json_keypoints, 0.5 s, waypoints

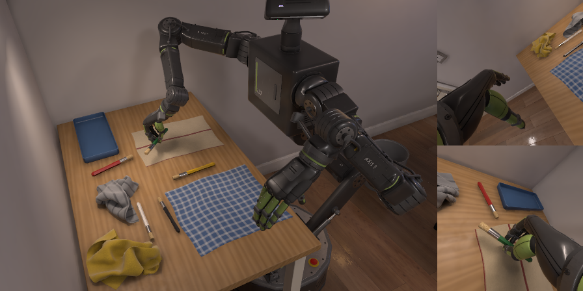R 451 -227 853, 0 1 -100, 75 -66 0, 10, tips 15 33 124, 21 58 126, 4 57 125, -13 55 121, -27 53 110. L 338 457 1065, 0 0 -100, -100 0 0, 96, tips 15 12 123, 21 -106 124, 4 -106 125, -13 -107 122, -28 -104 102. Base. Camera 677 915 1672, -31 -73 -60, -91 42 -4
{"right": {"points": [450.2, -228.1, 972.7, 439.7, -216.9, 852.7, 461.8, -236.5, 852.6], "thumb": [15.4, 33.1, 124.4], "index": [20.8, 58.1, 126.1], "middle": [3.8, 57.3, 125.1], "ring": [-12.7, 55.3, 120.8], "little": [-27.2, 53.3, 109.6]}, "left": {"points": [337.7, 457.2, 1184.7, 279.6, 456.9, 1064.7, 395.6, 456.8, 1064.6], "thumb": [15.1, 12.0, 123.1], "index": [21.1, -105.6, 124.2], "middle": [4.0, -106.2, 125.3], "ring": [-12.6, -106.9, 121.5], "little": [-28.1, -104.4, 102.2]}, "base": [0.0, 0.0, 0.000]}

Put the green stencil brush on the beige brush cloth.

{"right": {"points": [434.7, -261.0, 959.8, 425.5, -255.8, 839.8, 444.1, -263.2, 839.7], "thumb": [15.4, 51.1, 118.5], "index": [20.2, 46.4, 122.1], "middle": [4.1, 52.8, 123.2], "ring": [-12.6, 54.1, 120.3], "little": [-27.0, 53.3, 109.6]}, "left": {"points": [337.5, 456.6, 1184.7, 279.4, 456.5, 1064.8, 395.4, 456.4, 1064.7]}}
